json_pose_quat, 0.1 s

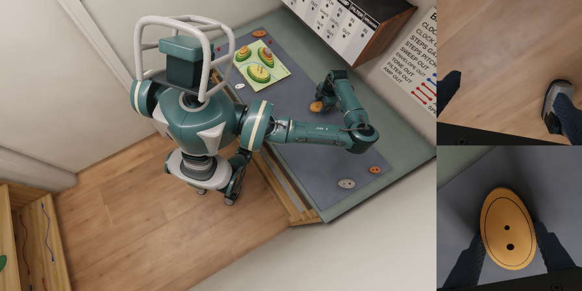R 387 -446 831, 0 0 -100, -87 -50 1, 57. L 153 362 340, 0 1 -100, 0 -100 -1, 110. Base. Camera -304 -264 1773, 33 21 -92, 36 -93 -8
{"right": {"position": [0.387, -0.446, 0.831], "rotation": [0.002, 0.865, -0.502, -0.001], "gripper": 0.057}, "left": {"position": [0.153, 0.362, 0.340], "rotation": [0.003, -1.000, 0.000, -0.002], "gripper": 0.110}, "base": [0.000, 0.000, 0.000]}

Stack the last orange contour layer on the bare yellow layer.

{"right": {"position": [0.395, -0.416, 0.860], "rotation": [0.002, 0.909, -0.417, -0.001], "gripper": 0.045}}
